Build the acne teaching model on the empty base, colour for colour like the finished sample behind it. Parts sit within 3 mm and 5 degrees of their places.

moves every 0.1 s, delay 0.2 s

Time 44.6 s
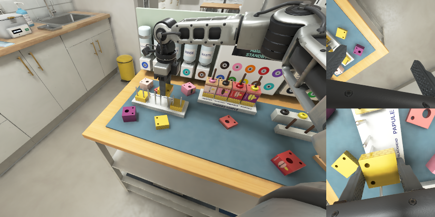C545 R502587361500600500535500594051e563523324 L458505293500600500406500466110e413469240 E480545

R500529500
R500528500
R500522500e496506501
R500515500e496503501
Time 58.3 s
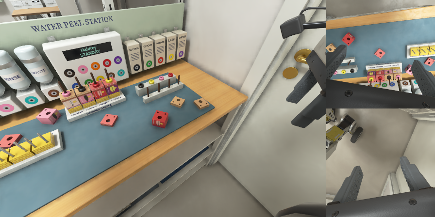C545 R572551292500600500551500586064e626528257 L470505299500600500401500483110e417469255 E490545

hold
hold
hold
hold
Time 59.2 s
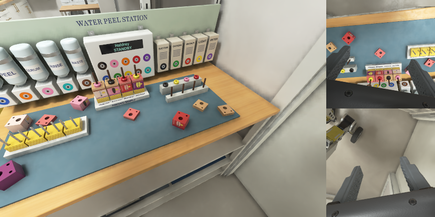C545 R579551284500600500561500580064e628528242 L481508305500600500401500486070e423470266 E497545

L545543541500467500500e545515533
L547543543500466500500e548525537
L547543543500465499500e551532535
L546544542501466499500e551539532
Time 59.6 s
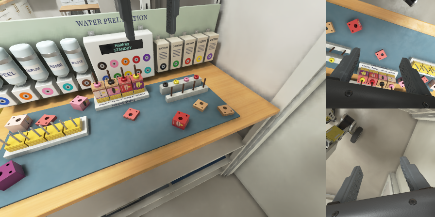C545 R579551284500600500561500580064e628528242 L497523319500600500414499449067e436473275 E497545

L539545536501471500500e543541527
L530547527501478500500e532540522
L517548515501487500500e515530516
L507548506e501521511
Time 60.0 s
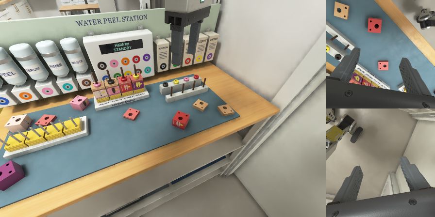C545 R579551284500600500561500580064e628528242 L515544336500600500447499415067e460493290 E497545

L501547502e495515509
L499548501500500499500e495516509
L500548500
L500548499
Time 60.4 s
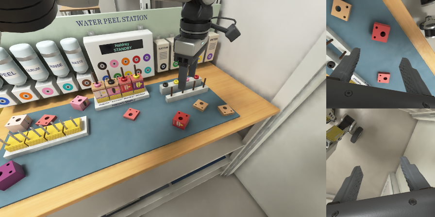C545 R579551284500600500561500580064e628529242 L517564338500600500451500413067e460501295 E497545

L500547500
L500546500e499527509
L500541500
L500534500
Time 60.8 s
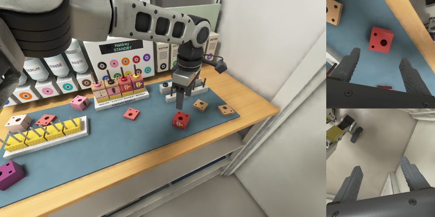C545 R579551284500600500561500580064e628528242 L517584338500600500451500413067e459511299 E497545

L500524500
L500515499
L500507500
hold
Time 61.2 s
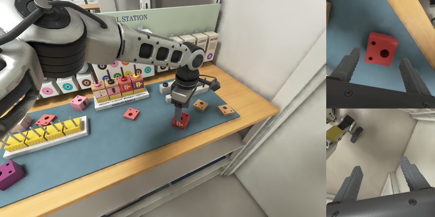C545 R579551284500600500561500580064e628528242 L517595337500600500451500413067e460517300 E497545

hold
hold
L500511500
L500523501500499500500e499520503
L500526501e500525504
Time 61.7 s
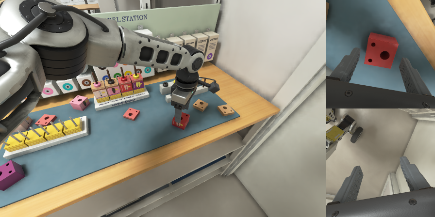C545 R579551284500600500561500580064e628528242 L517596338500600500451500413067e460519300 E497545

L499519501e500519503
L500510500e500509501
L500503500501500500476
hold
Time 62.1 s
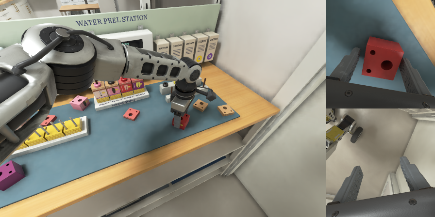C545 R579551284500600500561500580064e628528242 L517606338500600500452500413067e460527301 E497545

L500500500500500500500
hold
L500498500
L498490499500501500500
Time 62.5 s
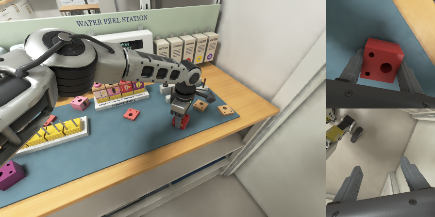C545 R579552284500600500561500580064e628529242 L517606338500600500452500412051e460527301 E497545

L494478499500503500500
L481463497500510500500
L466453496500517500500e461464499
L454451494500522500500e449463495
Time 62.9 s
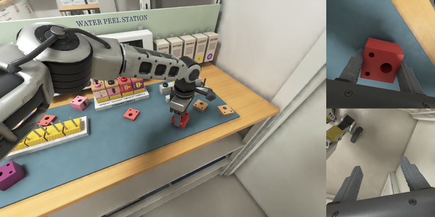C545 R579552284500600500561500580064e628529242 L515600337500600500448500414052e454521302 E497545

L446455492499526501500e445469491
L440465491499530501500e441478488
L436476490499533500500e439487484
L434488490499534500500e438496480
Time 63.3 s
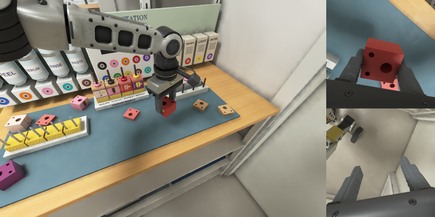C545 R579551284500600500561500580064e628528242 L499582335500600501426501432052e438509300 E497545

L432496490500534501500e441502477
L432500489500534501500e443506473
L432501489499534500500e447508469
L433501489499533500500e451510466
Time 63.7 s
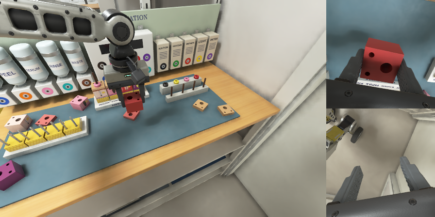C545 R579551284500600500561500580064e628528242 L468576331500600501402500481052e406507289 E497545

L434500489500533501500e456510463
L434500488500534501500e460513461
L433500488500534501500e464515459
L434500488500534500500e469514458
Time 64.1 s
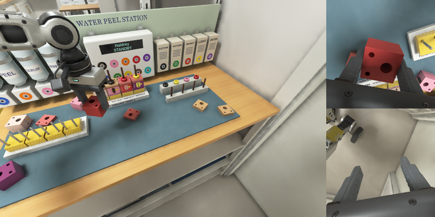C545 R579551284500600500561500580064e628529242 L440576326500600501404500529052e387512273 E497545

L434500488500534500500
L434500488500534501500
L437501488500533501500
L447503490500527501500
